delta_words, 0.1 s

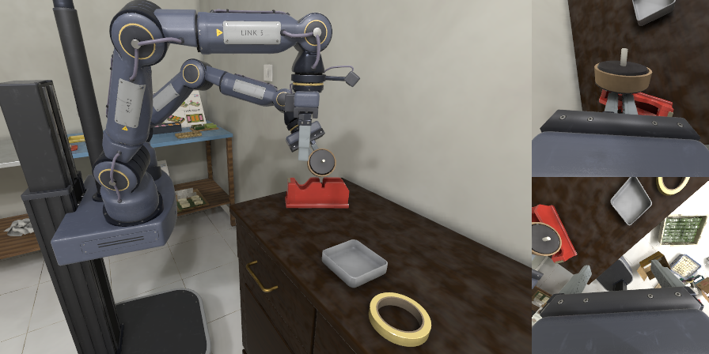R 85 182 616, 0 100 0, -15 0 -99, 110. L 166 303 839, 47 79 -39, -88 43 -19, 7. Base. Camera 457, 0 38 92, 100 0 0

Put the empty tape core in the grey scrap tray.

R right 1 away 3 L left 7 up 3 near 23 tipnear 10 close 7 B500500500
